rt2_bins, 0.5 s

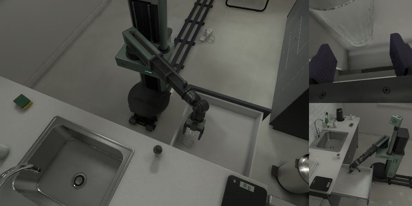R 465 554 853, 49 0 -87, 0 100 0, 80. Camera 882 586 1872, -44 -26 -86, -41 91 -7

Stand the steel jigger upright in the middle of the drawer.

0 128 128 169 128 128 128 39
